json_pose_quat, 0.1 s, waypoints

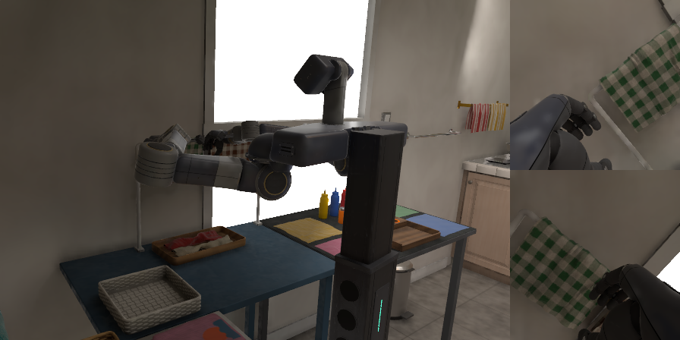R 617 -23 414, 56 0 -83, 83 0 56, 41, tips 15 19 124, 21 75 126, 4 75 125, -13 75 122, -28 77 109. L 608 220 412, 54 -12 -83, -81 18 -56, 40, tips 15 -19 124, 21 -74 125, 4 -75 125, -13 -75 121, -28 -77 110. Base. Camera -634 997 706, 68 -70 -22, -71 -70 4
{"right": {"position": [0.617, -0.023, 0.414], "rotation": [0.205, 0.675, 0.678, 0.206], "gripper": 0.041, "thumb": [0.015, 0.019, 0.124], "index": [0.021, 0.075, 0.126], "middle": [0.004, 0.075, 0.125], "ring": [-0.013, 0.075, 0.122], "little": [-0.028, 0.077, 0.109]}, "left": {"position": [0.608, 0.220, 0.412], "rotation": [0.180, -0.600, 0.746, -0.227], "gripper": 0.040, "thumb": [0.015, -0.019, 0.124], "index": [0.021, -0.074, 0.125], "middle": [0.004, -0.075, 0.125], "ring": [-0.013, -0.075, 0.121], "little": [-0.028, -0.077, 0.110]}, "base": [0.000, 0.000, 0.000]}

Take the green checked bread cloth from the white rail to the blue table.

{"right": {"position": [0.631, -0.037, 0.444], "rotation": [0.207, 0.677, 0.675, 0.206], "gripper": 0.040, "index": [0.021, 0.075, 0.125]}, "left": {"position": [0.637, 0.192, 0.442], "rotation": [0.186, -0.595, 0.747, -0.233], "gripper": 0.041, "little": [-0.028, -0.078, 0.110]}, "base": [-0.001, 0.000, 0.000]}
